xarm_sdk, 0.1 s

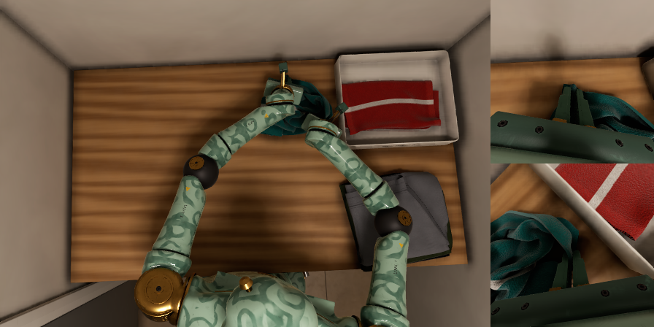R 665 -56 822, 41 -9 -91, -24 -97 -1, 5. L 776 87 819, 65 0 -76, -1 -100 0, 8. Base. Camera 318 103 2025, 13 4 -99, 25 -97 0
right.set_servo_cartesian([664.9, -56.1, 821.6, -179.5, -24.8, -14.0])
right.set_gripper_position(37)
left.set_servo_cartesian([776.1, 87.1, 818.5, -179.8, -40.2, -0.6])
left.set_gripper_position(59)
base.move(0.0, 0.0, 0.0)

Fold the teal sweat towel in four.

right.set_servo_cartesian([665.7, -56.7, 820.0, -179.6, -24.7, -14.0])
right.set_gripper_position(0)
left.set_servo_cartesian([774.9, 82.5, 816.3, -180.1, -39.9, -1.1])
left.set_gripper_position(54)
